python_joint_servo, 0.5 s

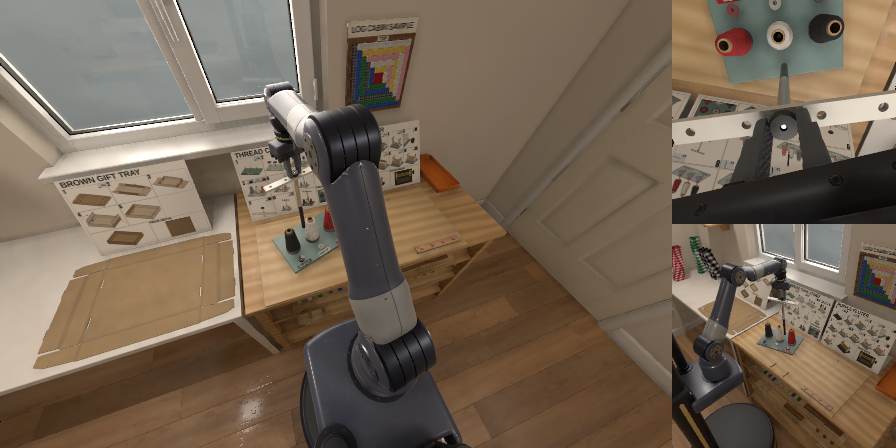R joints -8 44 50 0 85 160, 621 80 1067, 0 0 -100, -47 88 0, 25. Torso joints 513. Base. Camera 15 131 1533, 60 -19 -78, -31 -95 0
arm.servo_j([-0.141, 0.773, 0.881, -0.001, 1.486, 2.796])
arm.gripper.move(0.025)
torso.move(0.513)
base.move(0.000, 0.000, 0.000)

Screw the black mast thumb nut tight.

arm.servo_j([-0.141, 0.772, 0.877, -0.002, 1.492, 2.771])
arm.gripper.move(0.040)
